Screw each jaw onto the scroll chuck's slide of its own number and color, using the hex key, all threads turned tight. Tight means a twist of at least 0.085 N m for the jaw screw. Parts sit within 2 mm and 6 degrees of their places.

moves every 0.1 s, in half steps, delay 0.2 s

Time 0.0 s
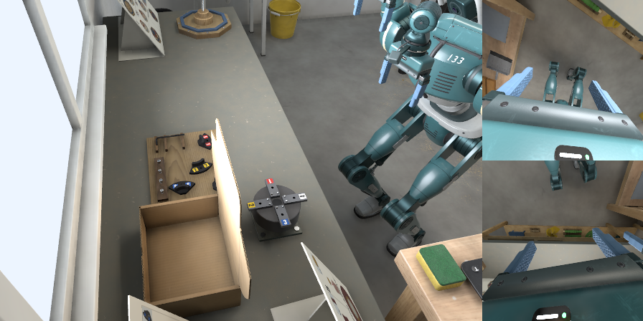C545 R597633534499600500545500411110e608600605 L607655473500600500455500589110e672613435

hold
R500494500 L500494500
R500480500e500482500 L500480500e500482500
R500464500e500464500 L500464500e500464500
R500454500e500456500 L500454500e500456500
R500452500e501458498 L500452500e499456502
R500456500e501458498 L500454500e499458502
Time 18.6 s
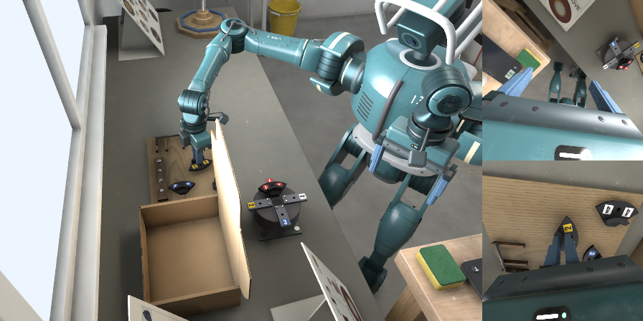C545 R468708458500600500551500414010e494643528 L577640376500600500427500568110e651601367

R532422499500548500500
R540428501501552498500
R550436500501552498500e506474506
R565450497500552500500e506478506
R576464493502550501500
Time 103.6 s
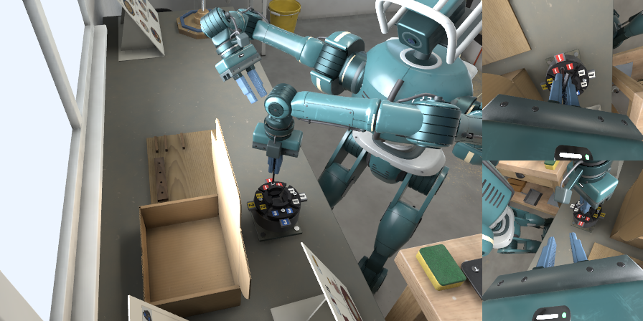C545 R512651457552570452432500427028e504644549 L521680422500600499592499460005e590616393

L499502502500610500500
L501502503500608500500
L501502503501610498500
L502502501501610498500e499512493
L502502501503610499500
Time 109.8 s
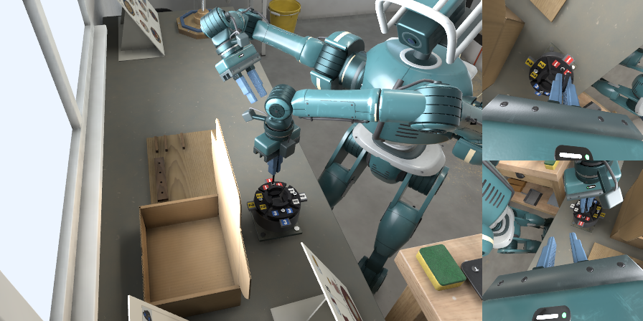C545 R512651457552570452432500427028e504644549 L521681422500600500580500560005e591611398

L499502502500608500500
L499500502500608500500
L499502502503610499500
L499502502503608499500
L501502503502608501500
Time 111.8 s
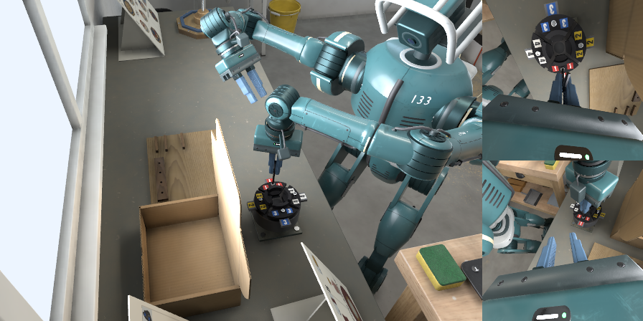C545 R511651457552570452432500427028e504644549 L521681422500600500404500529005e588630387

L500502500499608497500
L500502500499602497500
L501502498499562497500
hold
hold
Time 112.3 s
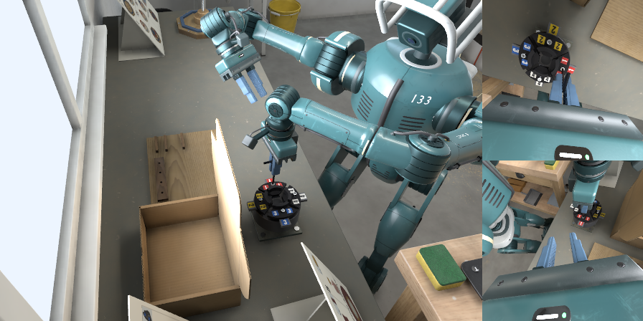C545 R512651457552570452432500427028e504644549 L521681422499600500474500597005e588632386

hold
L501490498500496500500
L501480498500486500500
L501482498498458499500
L501494503500428500500
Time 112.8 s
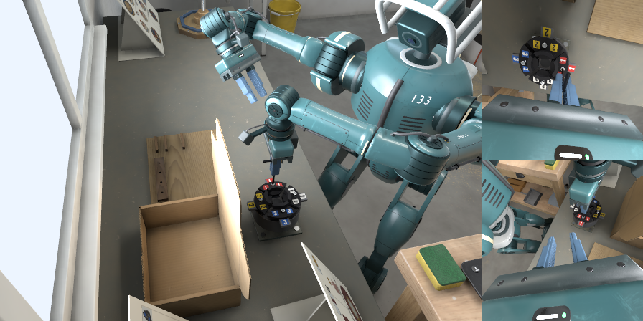C545 R511651457552570452432500427028e504644549 L521680422500600500483500599005e588632386

L501500503500408500500
L500500500500398500500
L500500500499392502500
L500498500501392503500
L500498500502392501500
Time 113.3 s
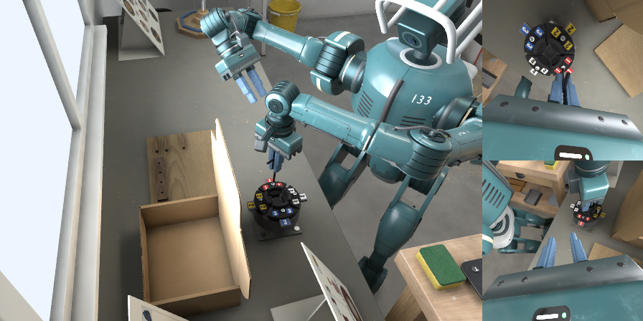C545 R512651457552570452432500427028e504644549 L522678422500600500424500565005e588629387

L502500501500392500500
L501500503500392500500e502478508
L499500502499394502500
L499500502499392502500
L499500502500392500500
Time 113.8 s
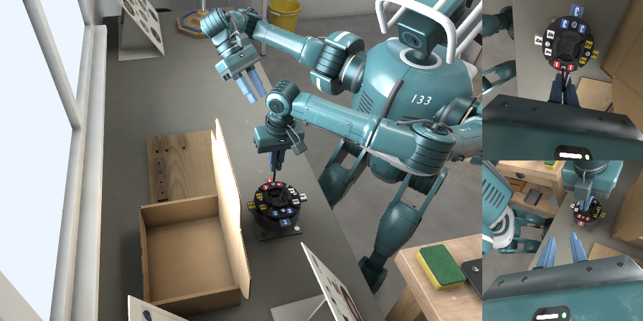C545 R512651457552570452432500427028e504644549 L522678422500600500402500479005e589625388

L500500500502390501500
L498498499499392502500
L498500499500392500500
L499500502500392500500
L500500500500392500500
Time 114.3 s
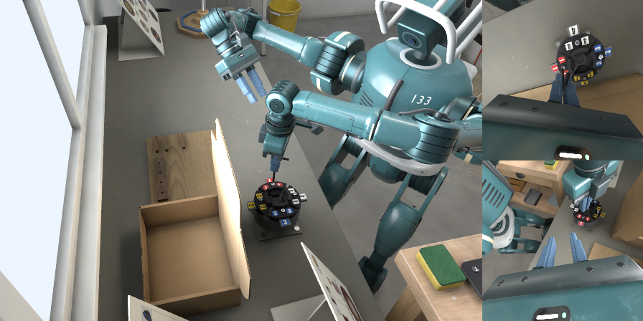C545 R512651457552570452432500427028e504644549 L522678422500600500478500402005e590621390

L500500500500392500500
L498500499499392502500
L498500499499392502500
L500498500500392500500e505476516
L501500498500394500500
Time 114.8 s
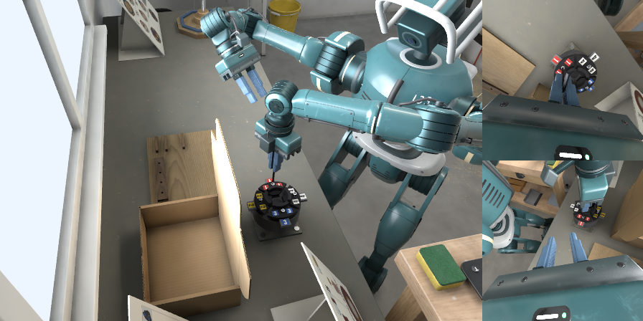C545 R512651457552570452432500427028e504644549 L521678422500600500565500424005e590617392

L499500497500392500500
L501500498500392500500
L500498500500390500500
L500498500500398500500
L500500500500438500500
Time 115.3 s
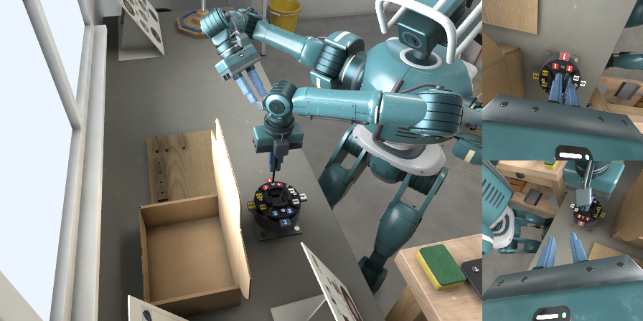C545 R512651457552570452432500427028e504644549 L521678422500600500596500526005e591611396

L500500500500478500500
hold
hold
L500506500
L500512500
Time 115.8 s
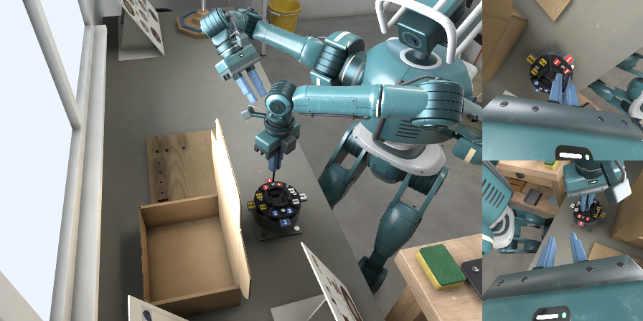C545 R512651457552570452432500427028e504644549 L521678422500600500572500569005e592609399

L500514500
L500512500500506500500
L500508500500534500500
L500504500500568500500
L500502500500590500500
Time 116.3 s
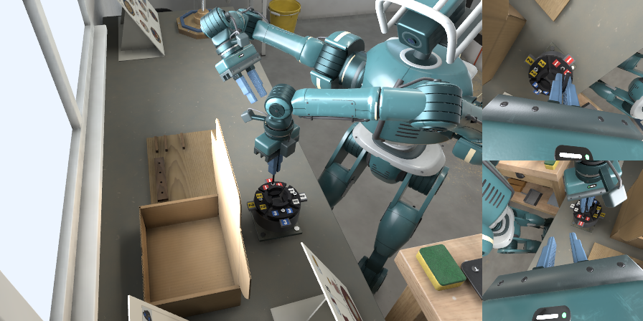C545 R512651457552570452432500427028e504644549 L521680422500600500574500568005e591610398

L500500500502602501500
L499502502502608501500
L499502502500610500500
L499502502500608500500
L499502502501610498500
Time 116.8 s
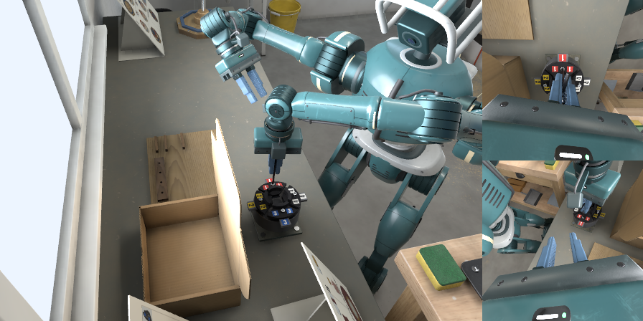C545 R512651457552570452432500427028e504644549 L521681422500600500599500490005e591615394

L499502502503610499500
L501502503502608501500
L501502503502610501500e500512491
L501502503501610498500
L501502503501610498500
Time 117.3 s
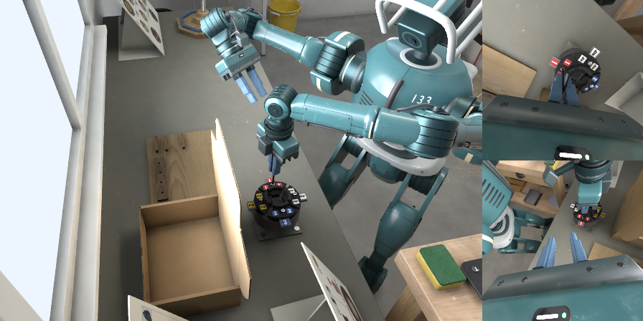C545 R512651457552570452432500427028e504644549 L521681422500600500542500409005e590620390

L502502501503610499500
L502502501503608499500
L502502501501608498500
L502502501501610498500
L502502501501610498500
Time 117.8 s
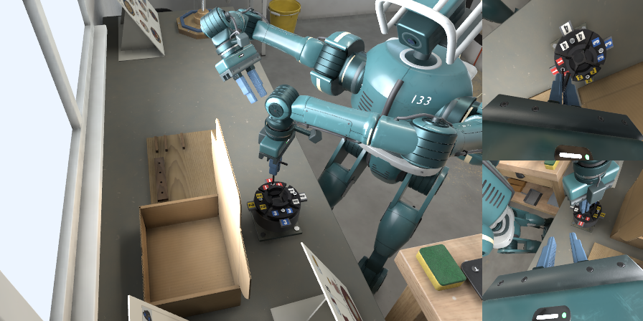C545 R512651457552570452432500427028e504644549 L521681422500600500452499412005e589624388

L502502501501610498500
L502502501501610498500
L503502499501608498500
L501502498499610497500
L501502498499610497500
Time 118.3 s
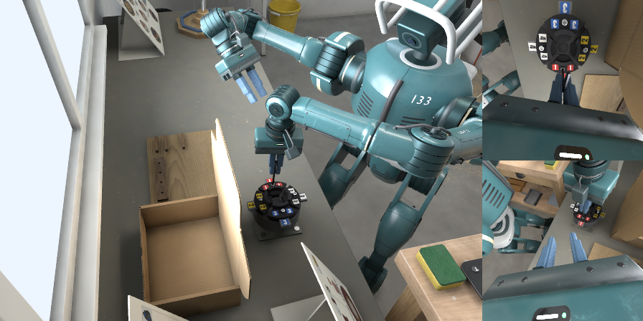C545 R511651457552570452432500427028e504644549 L522681422499600500400499508005e589629387

L501502498499608497500
L501502498499608497500e497504501
L501502498499602497500
L501502498499564497500
L501502498498522499500
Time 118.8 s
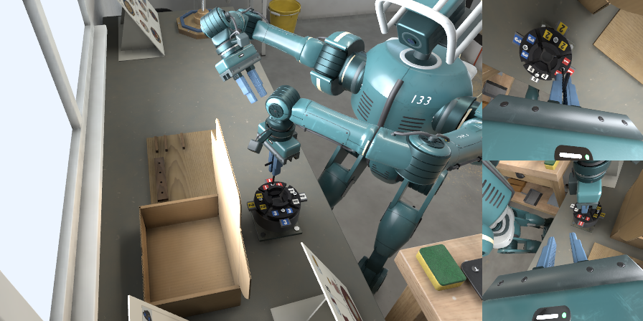C545 R512650457552570452432500427028e504644549 L521681422499600500456499590005e588632386

L501502498498504499500
hold
hold
L501490498500494500500
L501480498500486500500
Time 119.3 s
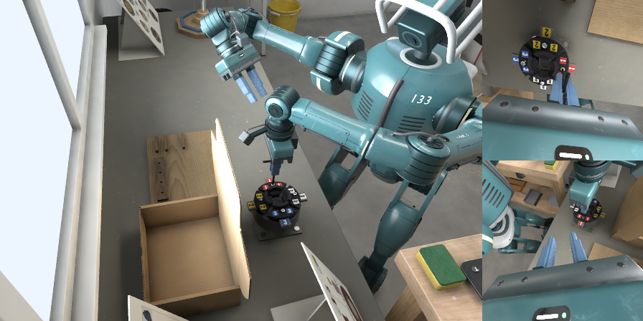C545 R512651457552570452432500427028e504644549 L521681422499600500484500599005e588632386

L501482498498460499500
L501494503500430500500
L501500503500408500500
L502500501500396500500
L502498501501394503500
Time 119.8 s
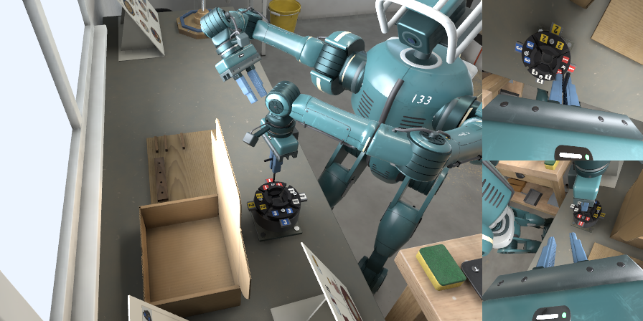C545 R512651457552570452432500427028e504644549 L522678422500600500456500590005e588630387

L499498502501392503500
L500500500500392500500
L499502502500392500500
L499500502500392500500e505480507
L500498500500392500500
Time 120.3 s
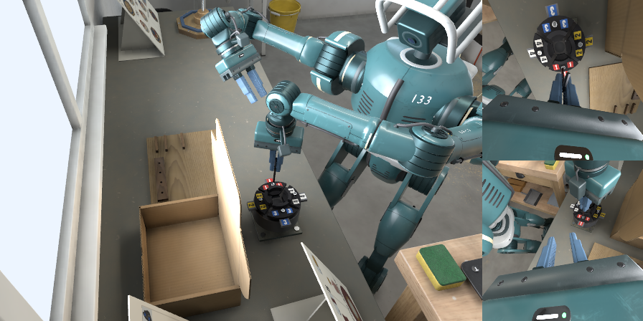C545 R512651457552570452432500427028e504644549 L522678422500600500400500510005e589627387

L499498502499392502500
L499500502499392502500
L500500500502392501500
L500500500502392501500
L500500500500392500500
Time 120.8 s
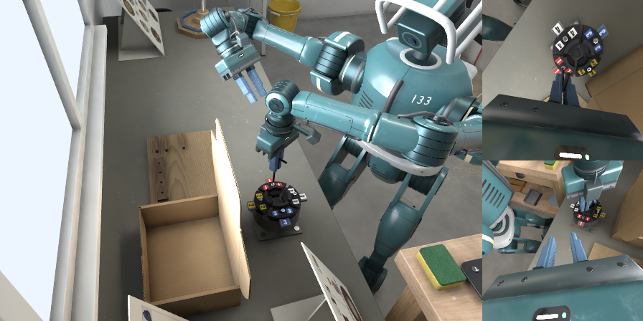C545 R512651457552570452432500427028e504644549 L522678422500600500441500420005e589623389

L497500501500392500500
L498500499500390500500
L500500500500392500500
L500498500500392500500
L498500499498392499500e504476518
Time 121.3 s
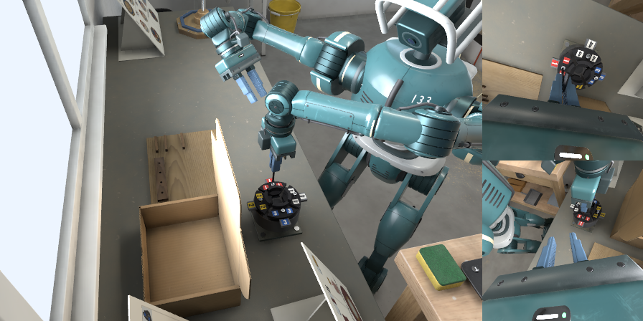C545 R512651457552570452432500427028e504644549 L521678422500600500538500408005e590619391

L498500499500392500500
L500500500500392500500
L501500498500390500500
L501498498500392500500
L500500500500392500500
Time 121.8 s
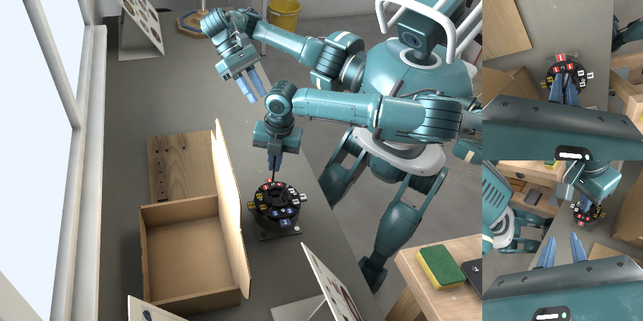C545 R511651457552570452432500427028e504644549 L521678422500600500597500476005e591613395

L500500500500400500500
L501500498500438500500
hold
L500500500
L499498502500500500500
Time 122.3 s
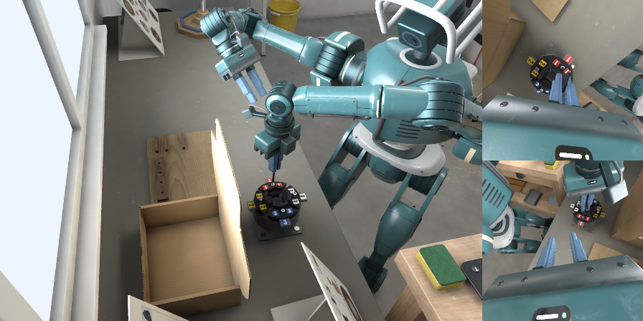C545 R512651457552570452432500427028e504644549 L521678422500600500574500568005e592609399

hold
L500500500
L500506500
L500512500
L500514500
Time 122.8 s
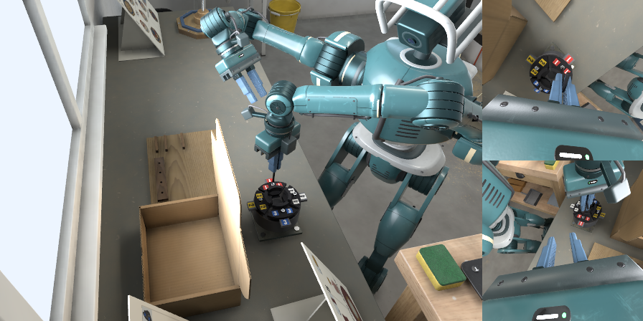C545 R512651457552570452432500427028e504644549 L521678422500600500573500569005e592609399

L500512500500506500500
L500508500500536500500
L499504502500570500500
L499500502500596500500
L499500502500610500500
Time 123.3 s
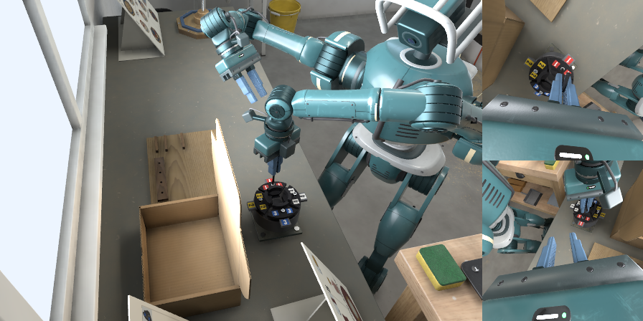C545 R512651457552570452432500427028e504644549 L521681422500600500580500560005e591610398

L499500502502616501500
L499500502502616501500
L499502502502616501500
L499502502501616498500
L501502503501616498500e499516490
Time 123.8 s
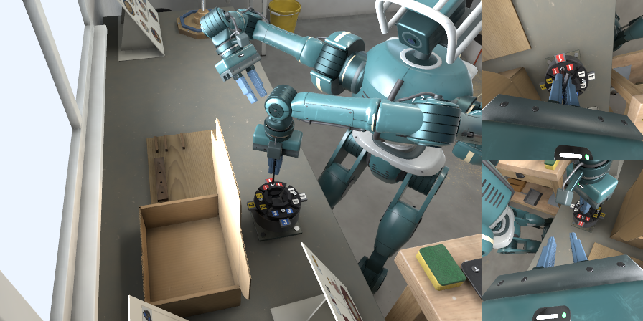C545 R512651457552570452432500427028e504644549 L521681422500600499593500464005e590616393

L501502503502616501500
L501502503502618501500
L501502503501616498500
L501502503501616498500
L502502501503614499500
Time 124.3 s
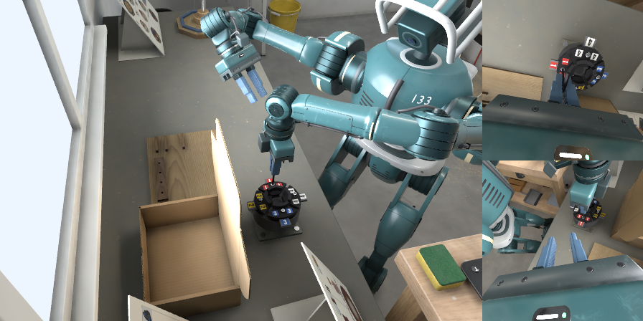C545 R512651457552570452432500427028e504644549 L521681422499600499510499400005e590621390

L502502501504616497500
L502502501502616496500
L502502501501616498500
L502502501501618498500
L502502501501616498500
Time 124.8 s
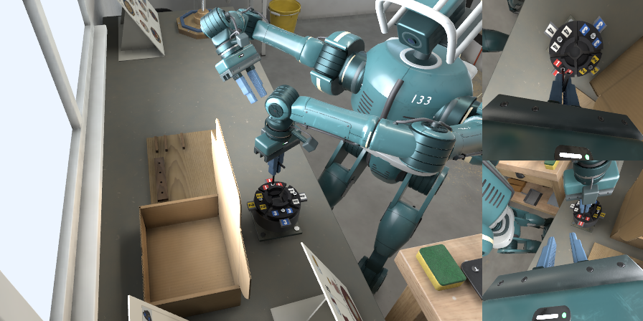C545 R512651457552570452432500427028e504644549 L521681422500600500422499437005e589626388

L502502501501610498500
L503502499501580498500e498504499
L503502499501550498500
L502502501499536497500
L500502500499532497500
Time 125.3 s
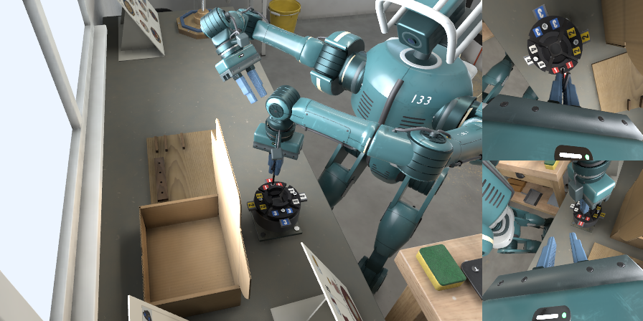C545 R512651457552570452432500427028e504644549 L522681422499600500409499542005e589629386

L500502500499532497500
L503502499501530498500
L503502499500518500500
hold
hold
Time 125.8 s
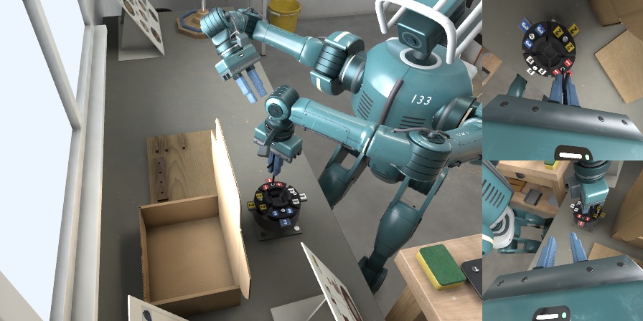C545 R512651457552570452432500427028e504644549 L521681422500600500425500566005e588630386

L501502498499506497500
L501502498499512497500
L501502498498514499500
L503502499500514500500
hold
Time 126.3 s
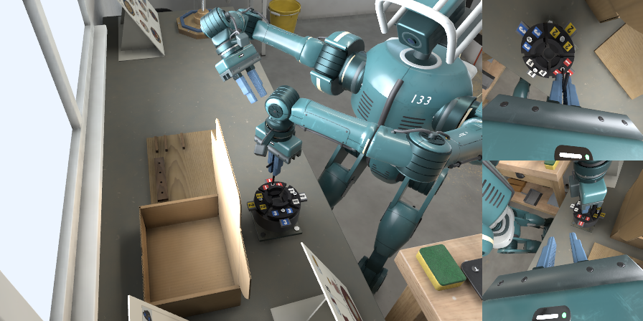C545 R511651457552570452432500427028e504644549 L521681422499600500431499572005e588631386

hold
L501500498499488497500
L501498498499474497500
L503490499498470499500
L501480498500466500500
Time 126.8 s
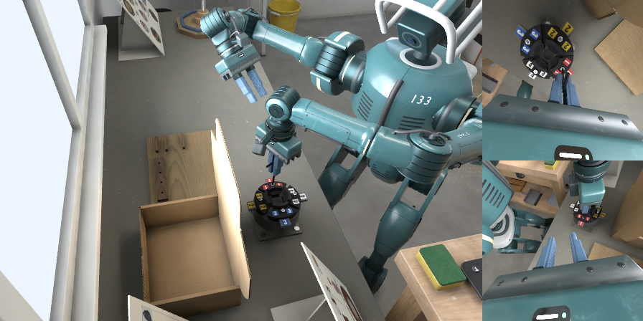C545 R511651457552570452432500427028e504644549 L521681422499600500436499577005e588631386

L499472497500442500500
L493472492500418500500
L479480468500412500500
L464492444500414500500
L462502441499416502500
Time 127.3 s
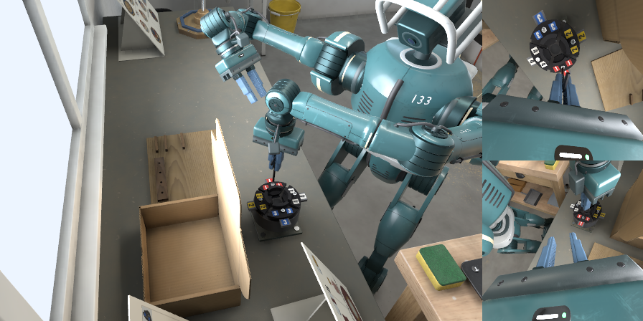C545 R512651457552570452432500427028e504644549 L521676421500600500406500535005e589627388

L469508452499422502500
L483510473499440502500
L494512490499458502500
L498510499500478500500
hold
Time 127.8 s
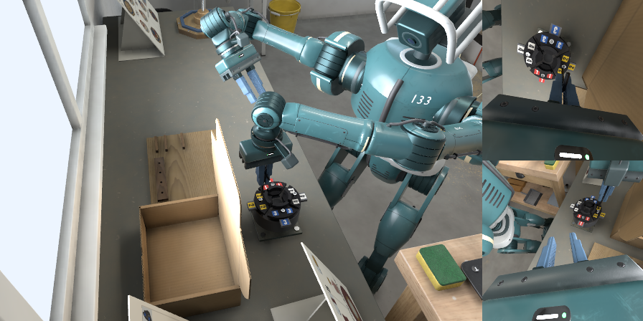C545 R512651457552570452432500427028e504644549 L513676408500600500407500463005e586628391

hold
hold
L499506502
L497512501
L500514500
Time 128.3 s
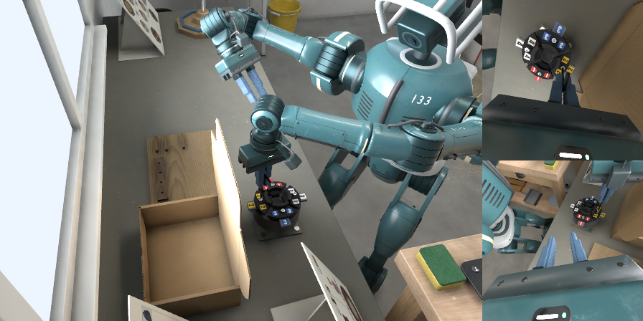C545 R512651457552570452432500427028e504644549 L513677408500600500411500454005e586629391

L501512498500506500500
L500506500500536500500
L500502500500568500500
L500502500500586500500
L500502500500594500500
